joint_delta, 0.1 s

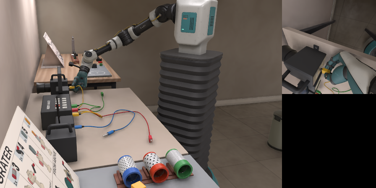R joints -10 60 72 112 -37 106, 426 -560 47, 92 40 -6, -2 -10 -99, 7, tips 14 34 124, 23 57 125, 7 55 125, -10 43 56, -22 42 51. Torso joints 417. Base. Camera 1450 553 503, -81 -50 -32, -53 84 4

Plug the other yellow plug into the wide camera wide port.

R505499498495501503493t503518494i499494498m499491496r500500500l500500500 B500500500
